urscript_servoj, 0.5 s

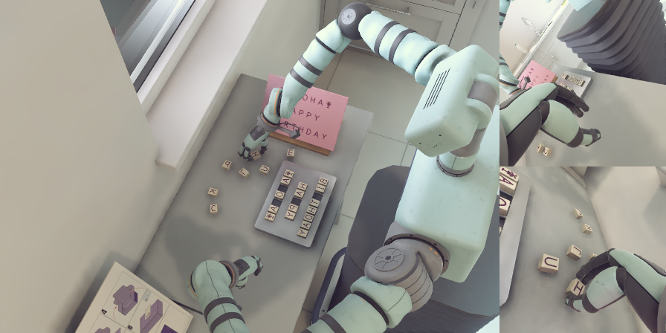R joints 81 47 -108 89 65 -17 37, 512 -116 18, 0 0 -100, 65 76 0, 29, tips 13 19 105, 18 61 105, 4 60 105. L joints 60 81 -75 109 143 -69 -67, 366 263 117, 0 0 -100, 34 94 0, 32, tips 13 -17 104, 18 -61 105, 3 -62 105. Torso joints 287. Base. Camera 134 608 1403, 24 -43 -87, -92 -39 -6
servoj([1.4074, 0.8214, -1.8933, 1.5501, 1.1431, -0.2923, 0.6491]) # right
rq_move(163) # right
set_thumb([0.013, 0.019, 0.105]) # right
set_index([0.018, 0.061, 0.105]) # right
set_middle([0.004, 0.060, 0.105]) # right
servoj([1.0513, 1.4099, -1.3124, 1.8951, 2.4897, -1.2033, -1.1778]) # left
rq_move(155) # left
set_thumb([0.013, -0.017, 0.104]) # left
set_index([0.018, -0.061, 0.105]) # left
set_middle([0.003, -0.062, 0.105]) # left
set_torso([0.287])
set_base([0.000, 0.000, 0.0000])

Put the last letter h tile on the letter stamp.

servoj([1.3941, 0.8141, -1.8878, 1.5374, 1.1319, -0.2897, 0.6496]) # right
rq_move(233) # right
set_thumb([0.013, 0.024, 0.105]) # right
set_index([0.018, 0.055, 0.105]) # right
set_middle([0.004, 0.054, 0.105]) # right
rq_move(154) # left
set_base([0.000, 0.000, 0.0001])
